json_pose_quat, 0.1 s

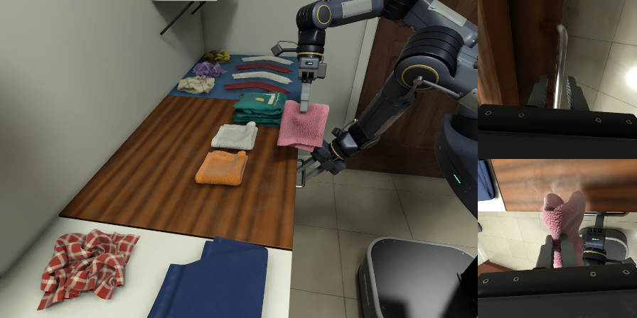R 584 -1 986, 0 43 -90, 0 -90 -43, 10. L 554 -37 731, 67 1 -75, -75 0 -67, 28. Base. Camera 598 720 1349, 18 -77 -61, -98 -21 -3
{"right": {"position": [0.584, -0.001, 0.986], "rotation": [0.220, -0.975, -0.001, 0.000], "gripper": 0.010}, "left": {"position": [0.554, -0.037, 0.731], "rotation": [0.254, -0.662, 0.660, -0.250], "gripper": 0.028}, "base": [0.000, 0.000, 0.000]}

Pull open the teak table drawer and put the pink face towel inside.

{"right": {"position": [0.583, -0.001, 0.986], "gripper": 0.005}, "left": {"position": [0.563, -0.037, 0.721], "rotation": [0.241, -0.667, 0.663, -0.241]}}
